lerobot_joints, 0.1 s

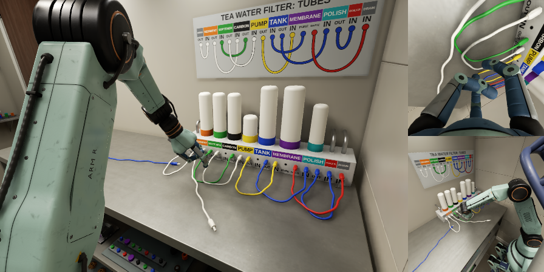R joints -26 15 102 -45 53 104, 495 108 78, 34 -38 -86, 55 -66 51, 31, tips 0 29 102, 18 11 147, -18 10 146. Torso joints 164. Base. Camera -52 -248 430, 80 49 -35, 50 -86 -6
{"j1.pos": -26.4, "j2.pos": 15.0, "j3.pos": 102.2, "j4.pos": -45.1, "j5.pos": 52.8, "j6.pos": 103.5, "grip.pos": 22, "thumb_x.pos": 0.0, "thumb_y.pos": 28.6, "thumb_z.pos": 102.0, "index_x.pos": 18.0, "index_y.pos": 10.7, "index_z.pos": 146.6, "middle_x.pos": -18.5, "middle_y.pos": 10.3, "middle_z.pos": 146.3, "t1.pos": 164.1, "forward.pos": 0.0, "left.pos": 0.0, "turn_left.pos": 0.0}

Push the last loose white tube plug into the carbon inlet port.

{"j1.pos": -24.9, "j2.pos": 13.3, "j3.pos": 104.0, "j4.pos": -39.0, "j5.pos": 61.0, "j6.pos": 115.7, "grip.pos": 22, "thumb_x.pos": 0.0, "thumb_y.pos": 28.8, "thumb_z.pos": 102.8, "index_x.pos": 17.8, "index_y.pos": 10.0, "index_z.pos": 147.3, "middle_x.pos": -18.9, "middle_y.pos": 10.3, "middle_z.pos": 146.4, "t1.pos": 164.1, "forward.pos": 0.0, "left.pos": 0.0, "turn_left.pos": 0.0}
